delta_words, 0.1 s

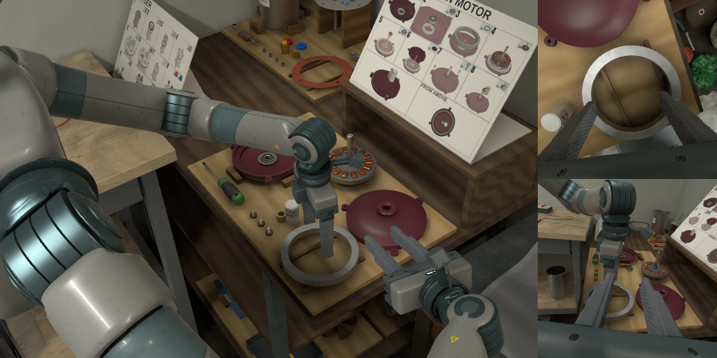R 138 803 737, -34 26 90, 93 0 36, 40. L 29 968 912, 1 100 1, 30 1 -95, 95. Base. Camera 1055, -5 66 75, 100 8 0

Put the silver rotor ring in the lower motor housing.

R away 1 tipaway 0 L right 2 down 3 near 7 tipnear 1 tipleft 1 B500500500
